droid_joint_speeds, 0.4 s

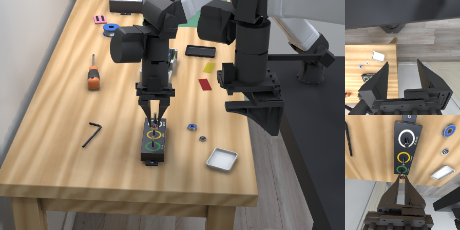R joints 27 44 66 60 72 -58, 477 -71 77, 1 35 -94, -100 6 0, 15. L joints 35 11 85 87 90 35, 269 123 212, -4 3 -100, -1 100 3, 75. Camera 516 1001 791, -6 -84 -54, -100 5 3

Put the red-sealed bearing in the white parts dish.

[0.22, -0.48, 0.78, -0.32, 0.05, 0.17, 0.94, 0.00, 0.00, 0.00, 0.00, 0.00, 0.00, 0.00]
